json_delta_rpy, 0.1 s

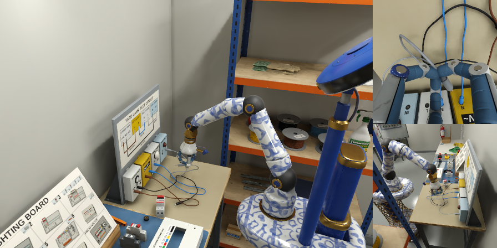R 537 -100 110, 8 3 -100, 56 83 7, 0, tips 0 1 131, 9 7 131, -8 6 131. Base. Camera 119 1094 1013, 30 -84 -46, -94 -34 1

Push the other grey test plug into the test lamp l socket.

{"arm": {"position": {"x": 17.4, "y": -13.0, "z": -4.1}, "rotation": {"roll": 0.6, "pitch": -0.8, "yaw": -6.3}, "grip": 0.10}}
